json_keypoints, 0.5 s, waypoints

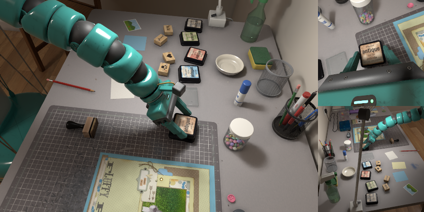R 877 -285 38, 66 -9 -75, -14 -99 0, 68. Camera 824 -675 592, -3 62 -78, 99 10 4
{"arm": {"points": [797.7, -274.5, 127.1, 883.0, -241.7, 37.6, 871.0, -329.3, 37.7]}}

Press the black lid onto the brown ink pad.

{"arm": {"points": [796.9, -275.0, 109.4, 882.0, -246.4, 20.7, 871.8, -324.4, 20.6]}}
